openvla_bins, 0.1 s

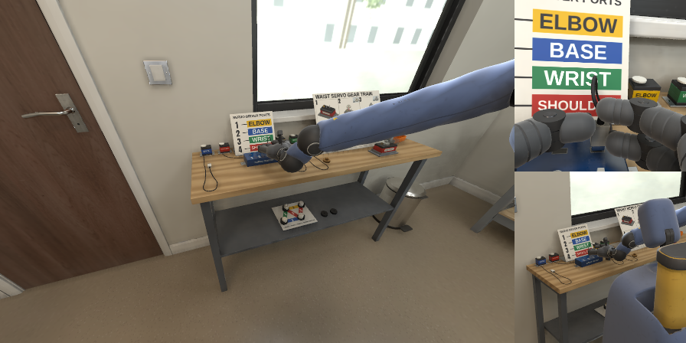R 71 -123 802, -16 -34 93, 99 -11 13, 4, tips 0 -16 159, 15 6 161, -15 16 160. Base. Head -2 32. Camera 397, 0 -84 -54

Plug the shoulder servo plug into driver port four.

128 129 129 128 128 128 0 128 128 128 128 128 128 128 128 128 128 128 128 128 128
